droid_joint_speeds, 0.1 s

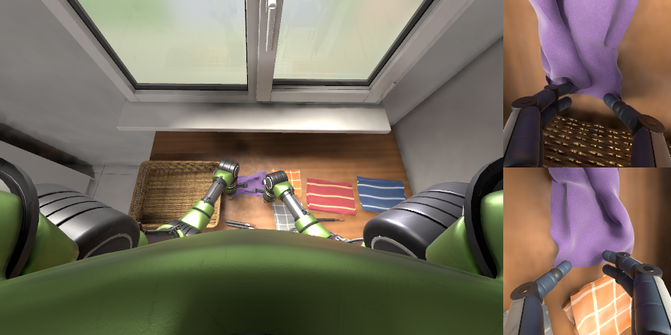R joints -26 -13 84 14 -84 21, 346 -73 29, 39 13 -91, 92 -6 39, 44, tips 0 -32 145, 12 30 147, -12 30 146. L joints -23 -5 76 8 -98 23, 353 109 24, 21 5 -98, -98 1 -21, 46, tips 0 33 145, 12 -30 147, -12 -30 147. Torso joints 786. Base. Head 0 69. Camera 87 0 1016, 36 0 -93, 0 -100 0

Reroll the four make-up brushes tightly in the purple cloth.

[0.00, 0.00, 0.00, 0.00, 0.00, 0.00, 0.62, 0.000, 0.000, 0.000, 0.000, 0.000, 0.000, 0.000, 0.000, 0.000, 0.09, 0.20, -0.27, 0.05, -0.20, -0.10, 0.61, 0.000, 0.000, 0.000, 0.000, 0.000, 0.000, 0.000, 0.000, 0.000, 0.000, 0.000, 0.000, 0.00, 0.00, 0.00]
